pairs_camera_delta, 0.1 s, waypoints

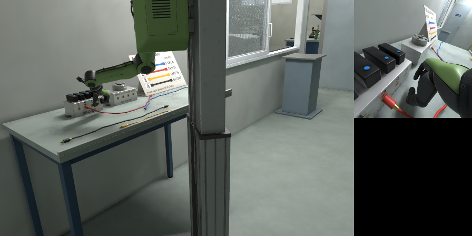R -436 -69 1626, -25 84 48, 48 -32 82, 13, tips 17 27 106, 18 67 107, 6 44 74, -10 40 66. Base. Camera 1343, -4 -95 -32

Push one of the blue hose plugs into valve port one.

position x=+27 y=+5 z=+30 rotation rx=+2.7 ry=-15.0 rz=-4.3 grip=+1 thumb thumb_x=+0 thumb_y=+0 thumb_z=+0 index index_x=+0 index_y=+0 index_z=+1 middle middle_x=+0 middle_y=+0 middle_z=-1 ring ring_x=+0 ring_y=+0 ring_z=-1 | base forward=+0 left=+0 turn_left=+0.0
